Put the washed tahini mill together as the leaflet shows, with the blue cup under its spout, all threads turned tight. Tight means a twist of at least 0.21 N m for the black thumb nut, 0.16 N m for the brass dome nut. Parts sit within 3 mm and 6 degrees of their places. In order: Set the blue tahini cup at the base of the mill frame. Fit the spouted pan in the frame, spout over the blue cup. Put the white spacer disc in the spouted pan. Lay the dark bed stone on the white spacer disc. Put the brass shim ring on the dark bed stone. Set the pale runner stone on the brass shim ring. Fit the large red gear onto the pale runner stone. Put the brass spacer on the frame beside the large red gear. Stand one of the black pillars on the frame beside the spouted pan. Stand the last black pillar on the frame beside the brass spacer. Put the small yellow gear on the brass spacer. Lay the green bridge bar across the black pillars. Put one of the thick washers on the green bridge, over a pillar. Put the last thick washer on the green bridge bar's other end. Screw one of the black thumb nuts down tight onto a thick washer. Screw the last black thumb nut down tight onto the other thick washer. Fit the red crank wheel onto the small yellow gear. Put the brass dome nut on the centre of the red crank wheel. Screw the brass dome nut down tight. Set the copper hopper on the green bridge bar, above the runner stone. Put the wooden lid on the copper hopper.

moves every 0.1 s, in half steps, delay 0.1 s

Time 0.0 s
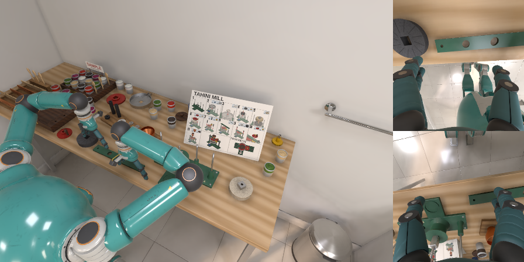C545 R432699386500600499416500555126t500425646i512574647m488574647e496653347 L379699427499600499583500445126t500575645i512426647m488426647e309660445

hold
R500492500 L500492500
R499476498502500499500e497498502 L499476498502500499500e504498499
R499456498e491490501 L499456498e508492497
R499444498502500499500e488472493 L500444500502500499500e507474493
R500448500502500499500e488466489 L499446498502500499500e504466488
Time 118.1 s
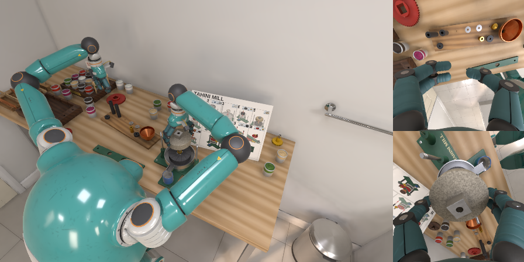C545 R481678414499600499415499447100t500442646i512559647m488560647e531627357 L384665481500600500570500429025t500522630i512480631m488480631e326627438

R496522501e504512502
Re503502498
hold
R500494500
R500496500
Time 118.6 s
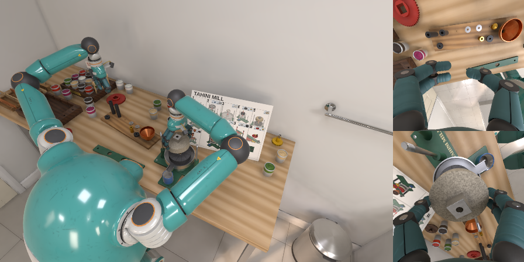C545 R480683414499600499416499446100t500442646i512559647m488560647e531631359 L384665481500600500570500429025t500522630i512480631m488480631e326627438

hold
hold
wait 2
R502496499501498502500
R503496498
R506500498504498502500
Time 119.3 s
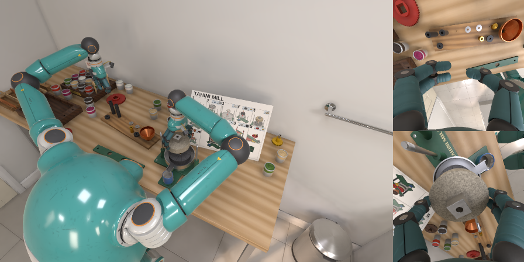C545 R481684414498600499416498446100t500442646i512559647m488560647e531631359 L384665481500600500570500429025t500522630i512480631m488480631e326627438

R508500497505496504500
R508500497
R504498499501498502500
hold
hold
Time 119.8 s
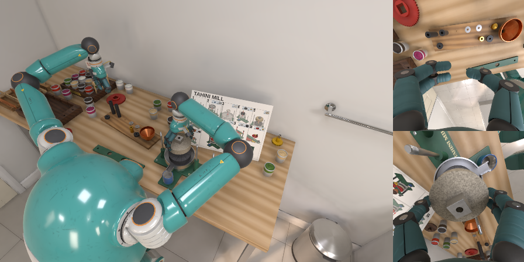C545 R482685414496600502417498444100t500442646i512559647m488560647e533632356 L384665481500600500570500429025t500522630i512480631m488480631e326627438

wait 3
R500496500
hold
R500498500
R499500498
R499502498
R499502498
R500502500
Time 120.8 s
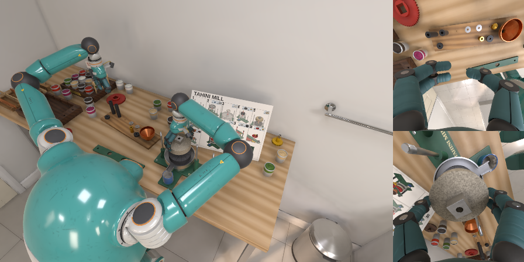C545 R482686414496600502417498444100t500442646i512559647m488560647e533633356 L384665481500600500570500429025t500522630i512480631m488480631e326627438

R500506500
R500512500
R499518498
R499518498503500501500
R500518500
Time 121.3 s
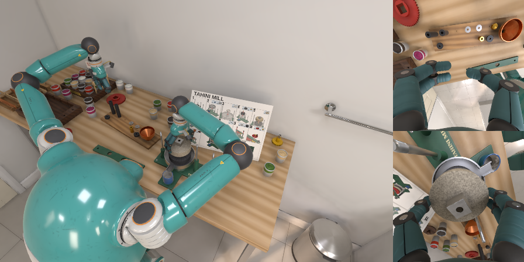C545 R482690414496600501417498444100t500442646i512559647m488560647e534635357 L384665481500600500570500429025t500522630i512480631m488480631e326627438

R500518500500500500500
R499518498
R499514498
R500510500
R500504500e500498500
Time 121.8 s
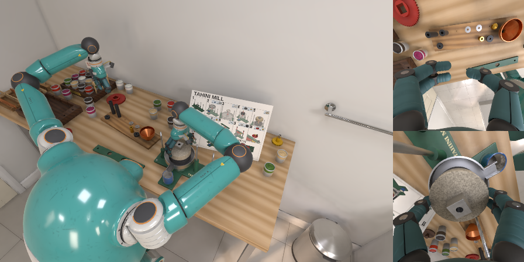C545 R482696414496600502417498444100t500442646i512559647m488560647e534639357 L384665481500600500570500429025t500522630i512480631m488480631e326627438

R500500500e499494498
Re499496498
hold
hold
hold
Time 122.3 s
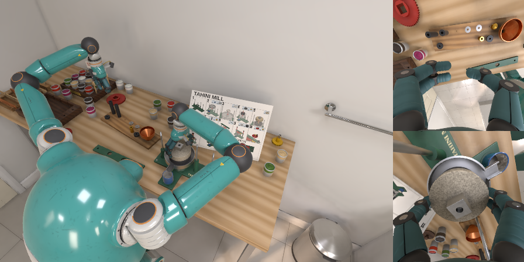C545 R482697414496600502417498444100t500442646i512559647m488560647e534639357 L384665481500600500570500429025t500522630i512480631m488480631e326627438

hold
R499500498t500515501i500490501m500489501
Rt500499500i500500501m500500501
R500500500t500498500i500502500m500502500
Rt500498500i500503500m500503500
Rt500497500i500503500m500503500
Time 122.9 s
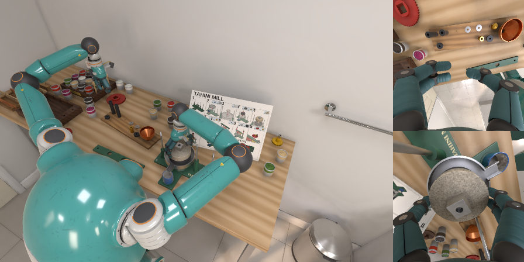C545 R482697414496600502417498444104t500439646i512560647m488562647e534639356 L384665481500600500570500429025t500522630i512480631m488480631e326627438

Rt500494500i500505500m500505500
Ri500503500m500503500
Rt500497500m500501500
hold
hold
R500490500
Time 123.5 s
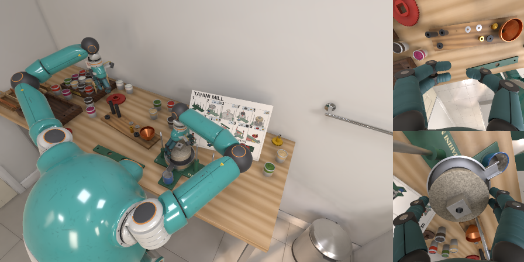C545 R482698414496600502417498444115t500433646i512565647m488566647e534639357 L384665481500600500570500429025t500522630i512480631m488480631e326627438

R500474500
R500452500
R499434498
R499432498
R500446500
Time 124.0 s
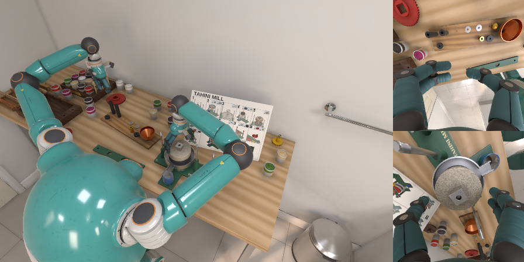C545 R482686414496600502417498444115t500433646i512565647m488566647e534634356 L384665481500600500570500429025t500522630i512480631m488480631e326627438

R500466500e496476498
hold
hold
R500498500
hold
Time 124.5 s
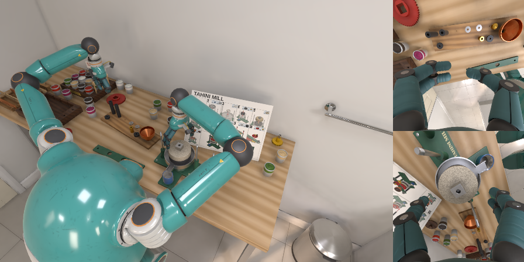C545 R482680414496600502417498444115t500433646i512565647m488566647e533630356 L384665481500600500570500429025t500522630i512480631m488480631e326627438

hold
B500501499
B502504491
B504509475
B507515458
B509521445
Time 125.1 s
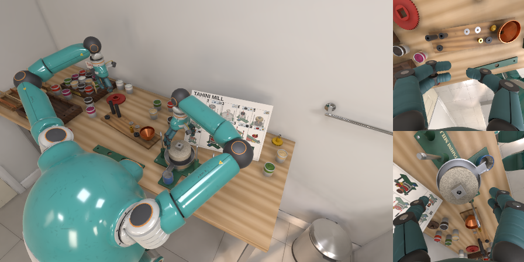C545 R484680413496600502416498446115t500433646i512565647m488566647e532630354 L388665483500600500568500427025t500522630i512480631m488480631e329627443

B511524437
B511525434
B511524436
B510521444
B508517456
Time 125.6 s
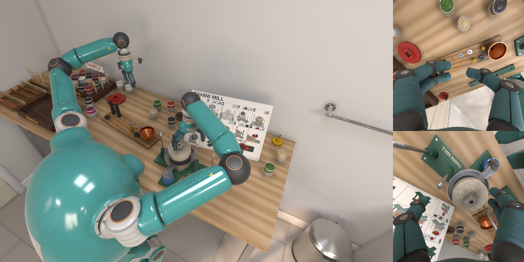C545 R493680408497600503406498467115t500433646i512565647m488566647e528630339 L417665499500600500549500413025t500522630i512480631m488480631e350627472

B504511471
hold
hold
hold
hold
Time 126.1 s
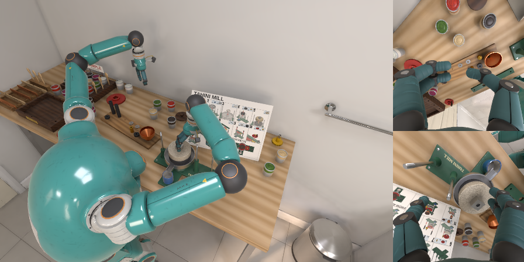C545 R497680405497600503403498476115t500433646i512565647m488566647e525630333 L429665503500600500541500409025t500522630i512480631m488480631e360627483

hold
hold
hold
hold
Lt500503502i500496502m500497502
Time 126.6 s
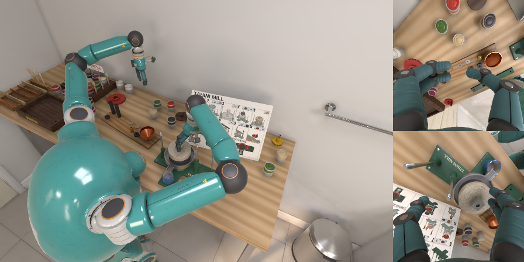C545 R497680405497600503403498476115t500433646i512565647m488566647e525630333 L429665503500600500541500409025t500522630i512480631m488480631e360627482

Lt500522510i500478511m500478511
Lt500551509i500447511m500447511
Lt500568498i500429499m500429499
Lt500560487i500438487m500438487
Lt500536485m500464484
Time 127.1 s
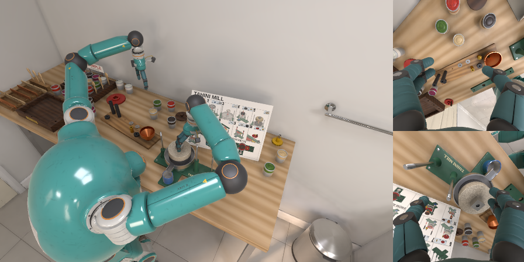C545 R497680405497600503403498476115t500433646i512565647m488566647e525630333 L429665503500600500541500409115t500566641i512434644m488434644e360627482

hold
Lt500505496
hold
R501498497 L493504505t500492507i500509505m500509505
R504492495500502500500 L483512511500498500500t500488510i500513508m500513508
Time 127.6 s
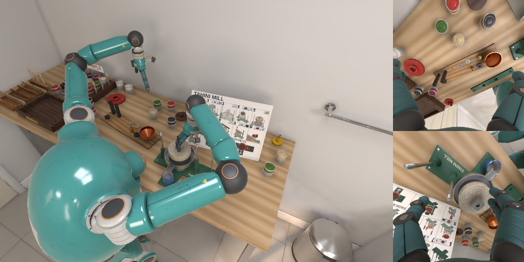C545 R497680405497600503403498476115t500433646i512565647m488566647e525630333 L429665503500600500541500409126t500602626i512398629m488399629e360627482

R513482479500508500500 L466524525500494500500t500488510m500513509
R525476459500514500500 L445540540500492500500t500488509i500511507m500512508
R540472434498522501500 L427550552500490500500t500488508i500511507m500513508
R552472413498530501500 L417558559500488500500t500498501i500504502m500503502
R562472399497534499500e503484391 L412560563500488500500t500491504i500509504m500508504
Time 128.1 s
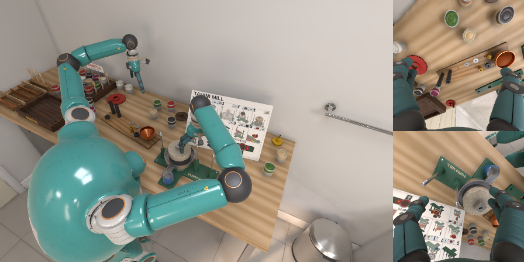C545 R503675397497600503401498486115t500433646i512565647m488566647e526628324 L418673511500600500546500411126t500585639i512414639m488416640e351627479

R566474394496536501500e495484390 L412562563500488500500t500497502i500504503m500504503
R565474393496538501500e488488390 L411562565503488501500t500499502i500502502
R565476393497536499500e481494394 L411562565503488501500t500500501i500501501
R566474394497536499500e475496399 L413562564500486500500t500498501i500502501m500503501
R568472393497538499500e468494408 L413562564500486500500t500487505i500510505m500510504
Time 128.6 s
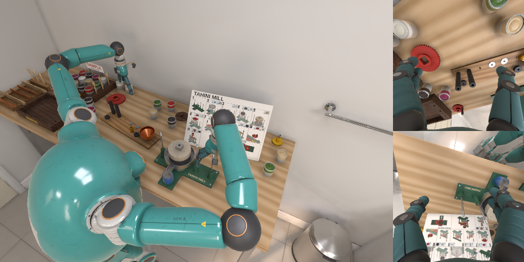C545 R520668368498600502402498520115t500433646i512565647m488566647e525625293 L393690528500600500556500417126t500582642i512420643m488422645e343625473

R566472394497538499500e464494416 L413564564501488502500t500498501i500501500m500502500
R563474394497536499500 L416564562501490502500t500494503i500504502m500504502
R566472394497536499500 L426558555502490499500t500505498i500497499m500494498
R566476394497536499500 L443556541500492500500m500495498
R563474397497536499500 L463546528501494502500
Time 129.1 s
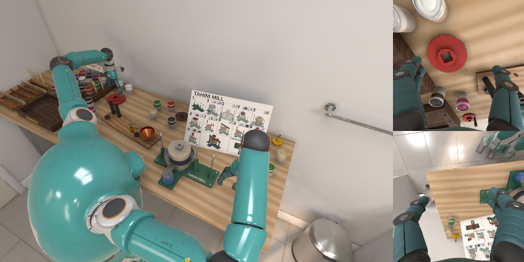C545 R539660339499600501415498553115t500433646i512565647m488566647e515624271 L371707545500600499565499424126t500575645i512424645m488426646e346630477

R557476406497532499500 L482532512
R546482425499526498500 L493516505
R531488450499518498500 L500506500
R517492472499510498500
R508496490
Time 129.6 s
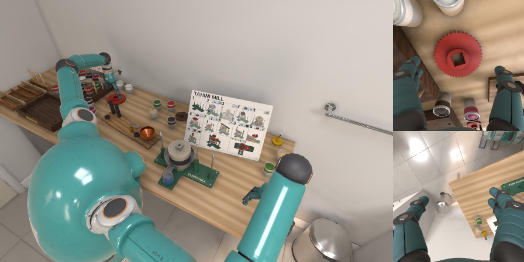C545 R553655317500600501432499574115t500433646i512565647m488566647e509624262 L365715549500600500567500426126t500579643i512422645m488422644e348634480

hold
hold
hold
L500510500
L500522500
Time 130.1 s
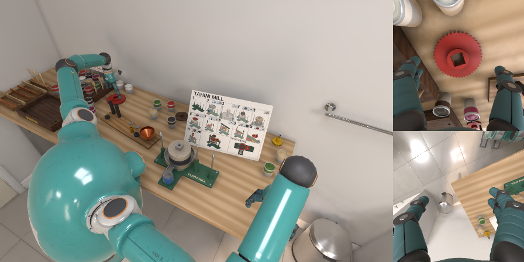C545 R554654316500600501433500575115t500433646i512565647m488566647e509624262 L365715549500600500567500426126t500579643i512422645m488422644e348633479

L500538500
L498548501
L498548501
L500540500
L500524500
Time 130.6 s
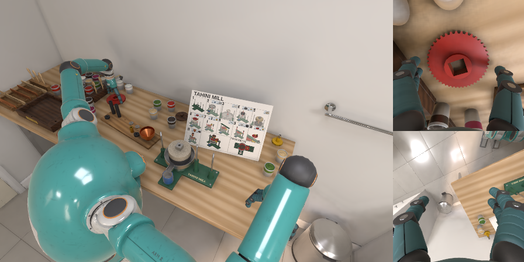C545 R554654316500600500433500575115t500433646i512565647m488566647e509624262 L365726549500600500567500426126t500579643i512422645m488422644e350637481

L500514500
hold
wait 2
Lt500490502i500506502m500505502
hold
Lt500491502
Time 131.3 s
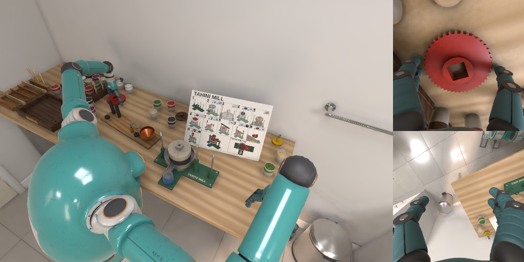C545 R554654316500600501433500575115t500433646i512565647m488566647e509624262 L365728549500600500567500426126t500577644i512423645m488423645e351639482

Lt500495501i500506501m500504501
L500502500t500496501i500506501m500507501
hold
Lt500496500i500505500m500506500
Lm500505500
Lt500496500i500505500m500500501
Lt500498502i500502501m500503501
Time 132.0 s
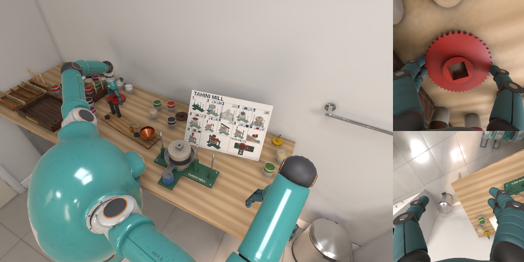C545 R554654316500600500433500575115t500433646i512565647m488566647e509624262 L365728549500600500567500426119t500568645i512433646m488433646e351639482

Lt500490503i500508502m500509502
Lt500483504i500513503m500516503
Lt500480504i500515503m500516503
Lt500480503i500515503m500516503
Lt500480503
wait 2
L500500500
L500494500
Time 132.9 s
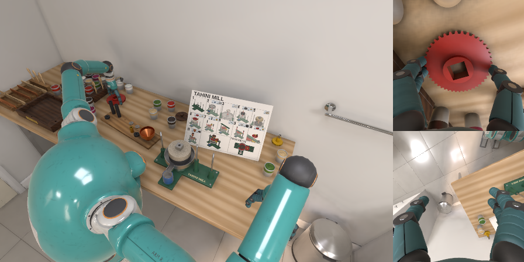C545 R554654316500600501433500575115t500433646i512565647m488566647e509624262 L365728549500600500567500426115t500566646i512435647m488434647e351639482

L502484499
L505470494
L515454483
L526440470
R500502500 L539428454
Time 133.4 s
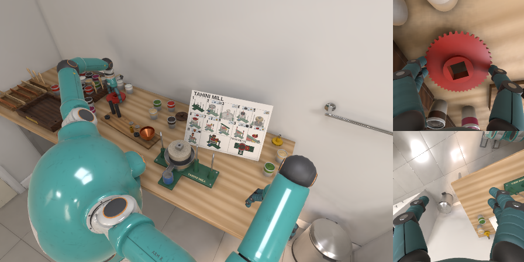C545 R553654316500600500433500575115t500433646i512565647m488566647e509624262 L367721546500600500567500426115t500567646i512435647m488434647e349635480

L548424443
L555422436
L560426432499502498500
L564438427e474486476
L568452422e482492484
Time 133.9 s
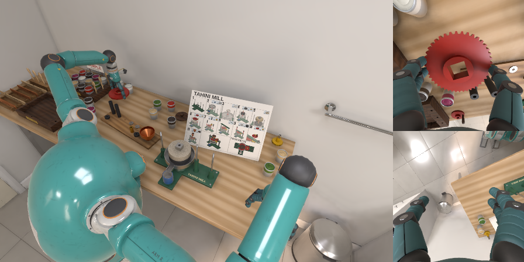C545 R553654316500600500433500575115t500433646i512565647m488566647e509624262 L382701530500600500566500425115t500567646i512435647m488434647e340624471

L573464416
L574472413498500501500
L577474414
L578474413
L578476413
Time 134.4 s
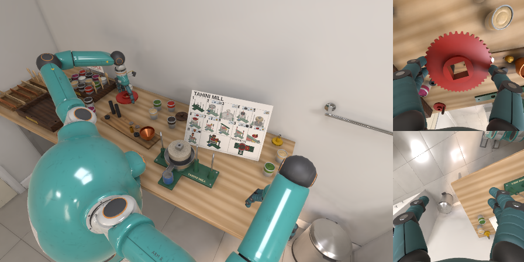C545 R553655316500600500433500575115t500433646i512565647m488566647e509624262 L402692507499600501566501425115t500567646i512435647m488434647e338622469

L577476411
L577476411
L577474411
L577474414
L577474414497500499500
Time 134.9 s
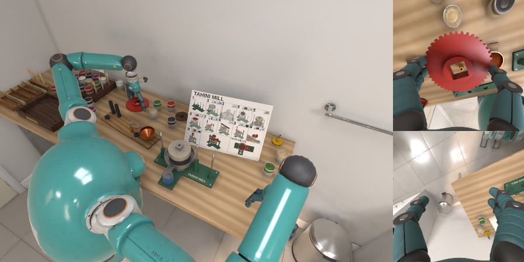C545 R553654316500600500433500575115t500433646i512565647m488566647e509624262 L423686482499600500566501425115t500567646i512435647m488434647e347626476

L577476411e590520540
L577476411e601512535
L577474411e613510527
L576476412t500481503i500516503m500516503e619508518
L577476414e621502507
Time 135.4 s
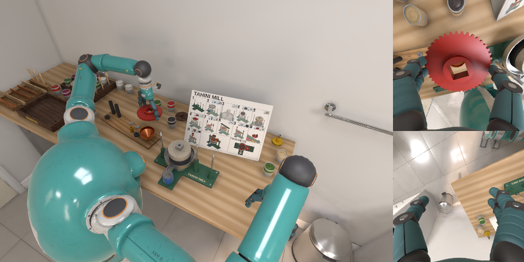C545 R553654316500600500433500575115t500433646i512565647m488566647e509624262 L444679458499600500566501425115t500567646i512435647m488434647e373631486

L577480411498502501500e628500495
R500498500500500500500 L579482410e622494484
L577490411
L577496411
L576500412
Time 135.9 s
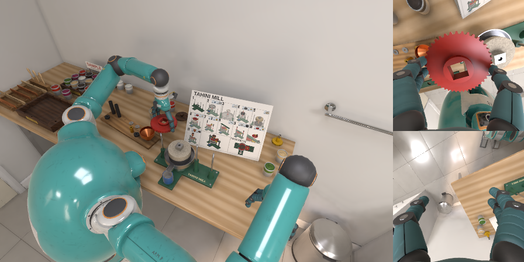C545 R554655316500600500433500575115t500433646i512565647m488566647e509624262 L465675434498600500565501424115t500567646i512435647m488435647e407630484

L570512418497500499500
R499500498 L562522428
L544532448
L528536466
L513532487
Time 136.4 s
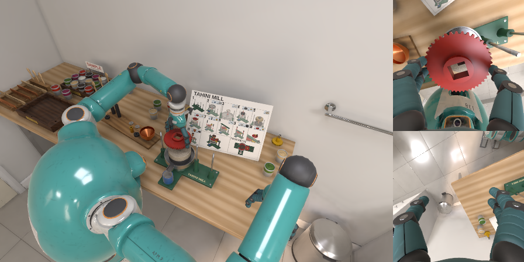C545 R554654316500600500433500575115t500433646i512565647m488566647e509624262 L481681416498600499565501424115t500567646i512435647m488435647e432632472

L503522498
hold
L498502501
hold
L500498500
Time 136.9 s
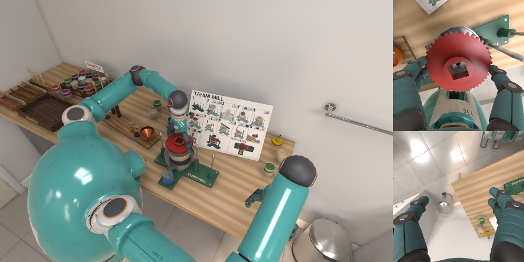C545 R553654316500600500433500575115t500433646i512565647m488566647e509624262 L482685415499600499565500424115t500567646i512435647m488435647e434635471

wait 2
L500500500
L498502501502500499500
L498506501
L498508501501500497500
L498506501
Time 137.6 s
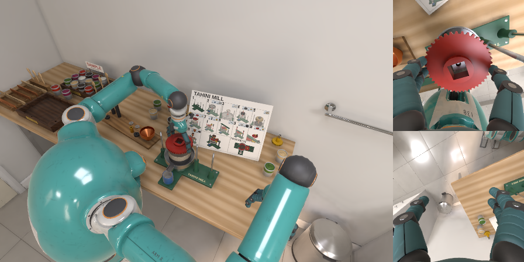C545 R553654316500600500433500575115t500433646i512565647m488566647e509624262 L482686415499600500565500424115t500567646i512435647m488435647e434635471

L499504503502500499500
hold
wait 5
L499498498
L499500498
L499502498
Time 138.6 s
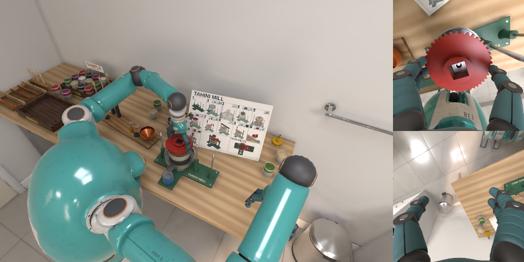C545 R553654316500600500433500575115t500433646i512565647m488566647e509624262 L482687415500600500565500424115t500567646i512435647m488435647e433636472

L500504500
L500504500
L500506500
L500510500
L500514500
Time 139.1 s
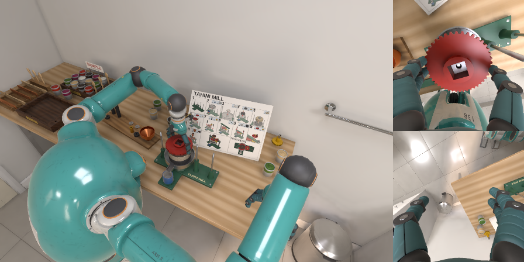C545 R553654316500600500433500575115t500433646i512565647m488566647e509624262 L482689415500600500565500424115t500567646i512435647m488435647e433637472

L500518500
L500514500
L500510500
L499506498
L499504498
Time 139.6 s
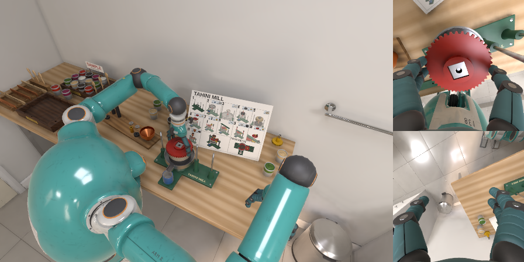C545 R553654316500600500433500575115t500433646i512565647m488566647e509624262 L482693415500600500565500424115t500567646i512435647m488435647e434639472

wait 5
L500500500t500491502i500508502m500508502
Lt500501500i500500501m500500501
Lt500502500i500498500m500499500
Lt500502500i500497500m500498500
Lt500503500i500497500m500497500
Lt500505500i500495500m500494500
hold
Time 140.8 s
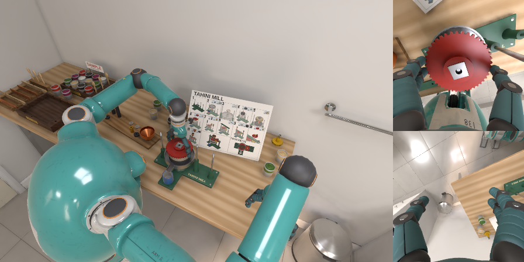C545 R553654316500600500433500575115t500433646i512565647m488566647e509624262 L482694415500600500565500424125t500572646i512430647m488430647e434640472

Li500497500
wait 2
L500492500
L500480500e499482498
L500470500
L500466500
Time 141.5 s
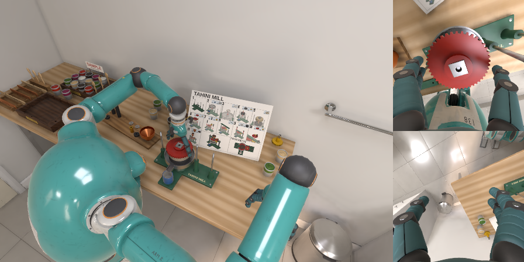C545 R553655316500600500433500575115t500433646i512565647m488566647e509624262 L482691415500600500565500424126t500575646i512427647m488427647e434638472

L500474500
L500488500
hold
hold
L496492505500504500500t500496500i500503500m500504500
L491486508500506500500t500488500i500511500m500511500
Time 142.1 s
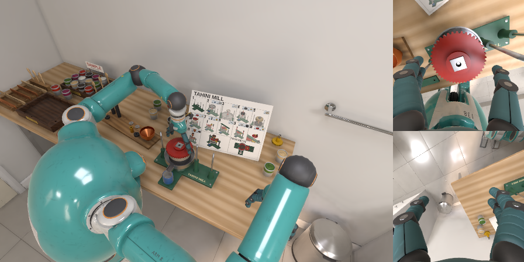C545 R553654316500600500433500575115t500433646i512565647m488566647e509624262 L482687415500600500565500424126t500575646i512427647m488427647e433635471

L486480515500508500500
L480476521500510500500t500490499i500510499m500510499
L475472527500514500500t500493499i500509499m500510499
L468470531500518500500t500494499i500510499m500510499
L459472540500522500500t500495500i500511500m500511500
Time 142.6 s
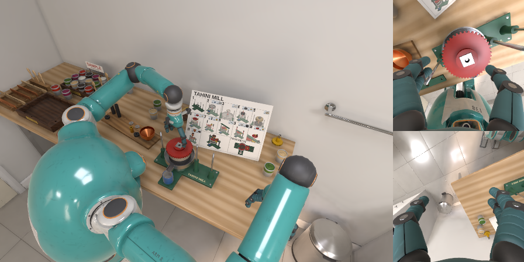C545 R553654316500600500433500575115t500433646i512565647m488566647e509624262 L477681420500600500558500419102t500560646i512441647m488441647e428633475

L451476548501526502500t500494500i500512500m500512500
L446482552501528502500t500493500i500512500m500512500
L444486553500530500500t500492500i500512500m500512500
L443492551500530500500t500491500i500512500m500512500
L441498552501528502500t500491500i500512500m500512500e419500524
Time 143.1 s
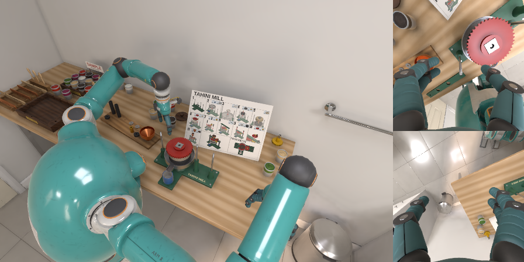C545 R553654316500600500433500575115t500433646i512565647m488566647e509624262 L464675432501600500537500407076t500551645i512458647m488458647e411632483

L442508549501528502500t500491500i500512500m500512500e418500518
L442518547501528502500t500491500i500512500m500512500
L443526544501528502500t500488500i500505500m500505500
L443534541500526500500t500488500i500505500m500505500
L443538541500526500500t500488500i500503500m500503500
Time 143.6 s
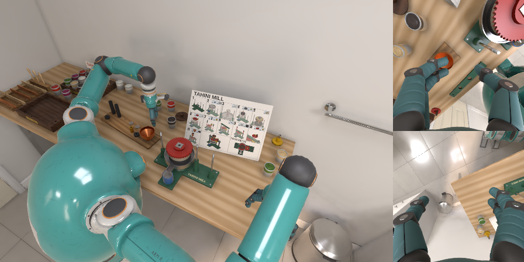C545 R553654316500600500433500575115t500433646i512565647m488566647e509624262 L448678445500600500511500401046t500538645i512474647m488474647e388633488

L444540538501524502500t500498500
L443542537501524502500t500491498i500510498m500510498
L443544537500526500500t500498500i500501500m500501500
L443544537500524500500t500491498i500505499m500505499
L442542535500524500500t500499501i500497501m500496501
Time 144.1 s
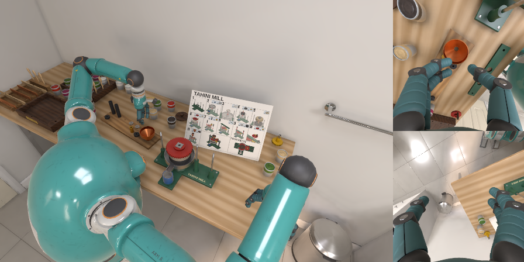C545 R553654316500600500433500575115t500433646i512565647m488566647e509624262 L432689456500600500487500401027t500525645i512481646m488481646e363633485

L442542535503524501500
L443542534503524501500
L449540528500522500500i500498500
L455534523500518500500
L463528520500514500500
